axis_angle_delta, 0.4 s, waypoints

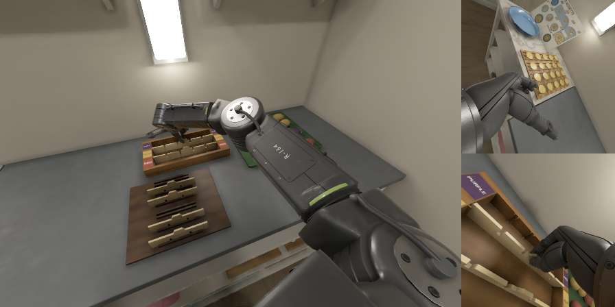R 727 -188 909, -4 -24 -97, 96 -27 3, 1, tips 13 31 104, 20 44 106, 4 45 104, -9 36 47, -18 35 43. L 422 606 1056, 69 -67 -25, -50 -70 50, 81, tips 13 10 103, 18 -89 104, 3 -90 105, -11 -90 102, -24 -88 86. Base. Head -33 42. Camera 124 -43 1359, 62 -40 -67, -54 -84 0

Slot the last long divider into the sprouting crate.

right position: 0.0 0.0 -0.6; gripper: 0.0; thumb: 0.3 1.3 -0.5; index: -0.1 -0.4 -0.2; middle: 0.0 -0.4 -0.2; ring: 0.0 0.0 0.0; little: 0.0 0.0 0.0
left position: 0.0 0.0 0.0
base: 0.0 0.0 0.0
